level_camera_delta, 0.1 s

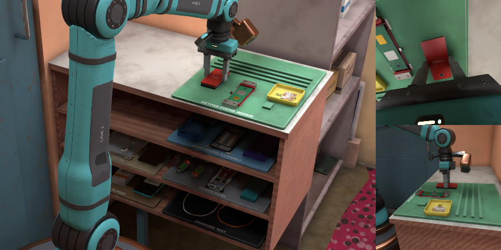R 118 889 1715, 0 100 0, -88 0 47, 49. Camera 1738, 2 53 85, 100 -4 0

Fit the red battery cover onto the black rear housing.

R503487497500500500495
